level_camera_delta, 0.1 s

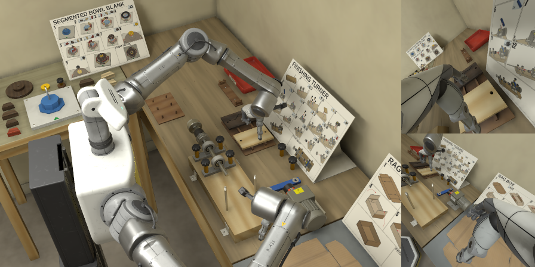R 104 1245 969, -24 97 6, 75 15 65, 89, tips 10 -2 134, 25 103 136, 6 104 135, -12 104 131. L 95 1417 1604, -1 100 2, 39 2 -92, 104, tips 9 10 133, 26 -113 135, 7 -113 135, -11 -44 72. Base. Camera 1492, -6 66 74, 100 9 0

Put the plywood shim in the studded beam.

R500500500500500500499t500499500i500500500m500500500r500500500 L501511500500500500499t500500500i500500500m500500500r500500500 B500500500
